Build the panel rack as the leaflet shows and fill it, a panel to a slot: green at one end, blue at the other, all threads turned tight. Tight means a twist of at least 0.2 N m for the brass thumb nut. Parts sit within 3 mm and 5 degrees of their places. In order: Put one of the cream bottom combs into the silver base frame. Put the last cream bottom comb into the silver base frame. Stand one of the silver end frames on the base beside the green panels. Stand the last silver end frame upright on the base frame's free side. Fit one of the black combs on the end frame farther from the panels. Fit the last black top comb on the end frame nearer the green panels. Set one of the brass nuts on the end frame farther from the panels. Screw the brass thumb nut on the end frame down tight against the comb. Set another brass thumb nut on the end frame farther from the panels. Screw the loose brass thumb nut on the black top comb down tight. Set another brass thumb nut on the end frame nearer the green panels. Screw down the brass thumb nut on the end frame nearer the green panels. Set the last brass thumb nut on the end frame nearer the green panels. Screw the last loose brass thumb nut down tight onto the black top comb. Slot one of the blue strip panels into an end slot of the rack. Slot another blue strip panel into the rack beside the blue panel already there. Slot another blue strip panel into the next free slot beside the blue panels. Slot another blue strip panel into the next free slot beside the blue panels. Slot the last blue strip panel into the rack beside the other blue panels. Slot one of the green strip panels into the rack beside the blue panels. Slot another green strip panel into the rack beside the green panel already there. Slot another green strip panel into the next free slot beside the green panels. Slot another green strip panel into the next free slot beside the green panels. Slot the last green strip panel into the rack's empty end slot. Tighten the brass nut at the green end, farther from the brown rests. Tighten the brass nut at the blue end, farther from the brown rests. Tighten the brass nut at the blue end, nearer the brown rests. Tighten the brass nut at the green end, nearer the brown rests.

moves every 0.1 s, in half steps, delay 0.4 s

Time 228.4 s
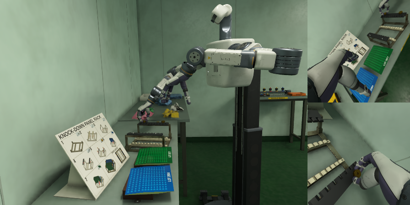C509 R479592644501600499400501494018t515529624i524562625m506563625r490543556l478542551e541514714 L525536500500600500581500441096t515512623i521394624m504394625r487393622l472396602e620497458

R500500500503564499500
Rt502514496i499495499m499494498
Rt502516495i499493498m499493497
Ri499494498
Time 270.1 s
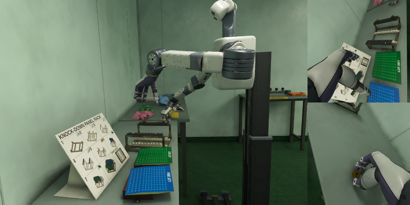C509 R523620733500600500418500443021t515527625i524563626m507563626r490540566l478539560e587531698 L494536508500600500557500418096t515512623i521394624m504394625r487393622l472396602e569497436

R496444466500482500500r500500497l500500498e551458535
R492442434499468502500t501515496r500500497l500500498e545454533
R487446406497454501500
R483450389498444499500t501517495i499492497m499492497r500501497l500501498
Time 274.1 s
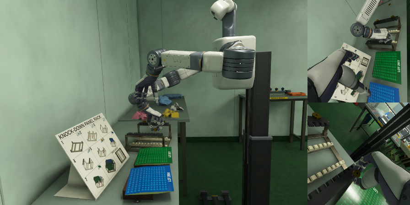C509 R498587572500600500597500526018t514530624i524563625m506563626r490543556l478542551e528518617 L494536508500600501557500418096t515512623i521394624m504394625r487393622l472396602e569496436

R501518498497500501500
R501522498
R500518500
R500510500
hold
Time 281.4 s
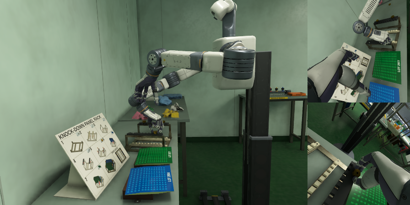C509 R498591572499600501598501481019t514530624i523565625m506564625r491540564l479539558e528520623 L494536508500600501557501418096t515512623i521394624m504394625r487393622l472396602e569497436

R501500498499614502500t504529488i497486496m500486494r499500497l500500498
R501500498499608502500t504526490i497488496m499488495l500500498e536504585
R500500500497596501500t504523492i498489497m499490496r500501498l500501498
R500500500497586501500t503519493i498490497m499491496r500501498
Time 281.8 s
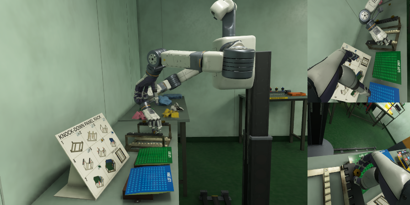C509 R498591572500600501555501416017t514531624i524564625m506563625r491540561l479539555e533525646 L494536508500600501557500418096t515512623i521394624m504394625r487393622l472396602e569496436

R500500500500582500500t502517494i498491497l500501499
R501500498500582500500t501516495i498492497m500493497r500501499l500501499
R499500497500588500500t502519494i499490497m500491497
R498500499500596500500t503526490i498487496m500488495r500502499l500501499
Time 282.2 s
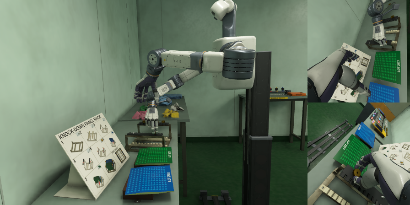C509 R498591572500600501487501401018t515531624i524565625m506564625r490540558l479540552e540526663 L494536508500600501557500418096t515512623i521394624m504394625r487393622l472396602e569497436

R497500501499606502500t504528488i498486495m500487494
R497500501501614503500t504529488i498485495m500485494
R497500501502618501500m500486494
R496500499502620501500e516558395
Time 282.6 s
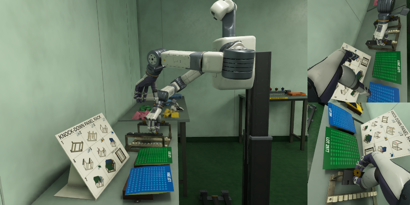C509 R499591572501600500434501425018t514531624i524565625m506564625r490541557l478541551e545531666 L494536508500600500557500418096t515512623i521394624m504394625r487393622l472396602e569497436

R497500501503618499500t503527490i497487496m499488495
R497500501503616499500t503524492i497489497m499489496
R499500502503578499500t503521493i498491498m499491497
R499500502503534499500t503518494i499493498m500493497
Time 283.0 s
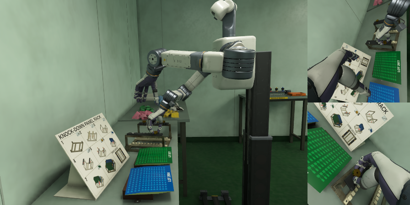C509 R499591572501600499400501492017t514531624i525564625m506563625r490543556l478542551e552546655 L494536508500600500557500418096t515512623i521394624m504394625r487393622l472396602e569497436

Rt503515496i499495498m500495498
Rt503512497i499496498m500496498
Ri499496499
Rt503515496i499495499m500495498
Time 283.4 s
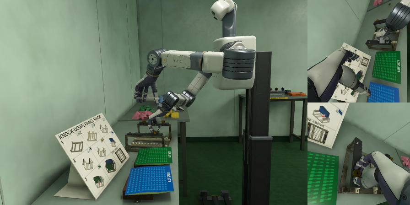C509 R499591571500600499415500553018t514530624i524564625m506563625r490543556l478542551e555554635 L494536507500600501557500418096t515512623i521394624m504394625r487393622l472396602e569497436

R498500499501496498500t501507498i499497499m500497499e494494505
R497500501500490500500t500499500i500500499m500500501e492492512
R497500501500460500500t500497500i500502500m500502500e492488543
R497500501501420498500t500496500i500505500m500505500
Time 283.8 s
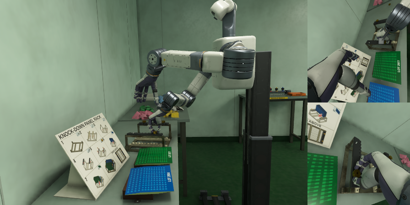C509 R499591572500600499416500554019t514529624i524564625m506563625r490543556l478542551e555554633 L494536508500600500557500418096t515512623i521394624m504394625r487393622l472396602e569497436

R499500502501390498500t500495500i500506501m500507500r500499502l500499502
R502500501501376498500t501496500r500499504l500499503e486448616
R503498499498374499500t501498500r500497505l501497504
R503498499498376499500t501500500r500499506l501499505
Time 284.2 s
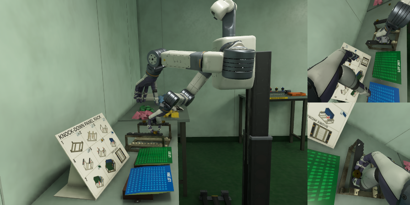C509 R498591572500600500408500539024t514526624i524565625m506565625r490543556l478542551e554553637 L494536508500600501557500418096t515512623i521394624m504394625r487393622l472396602e569496436

R500498500498384499500e463420565
R500498500498396499500r500501503l500500503
R497498501498404499500r500500502
R498498499498410499500m501500500r500500502l500500502
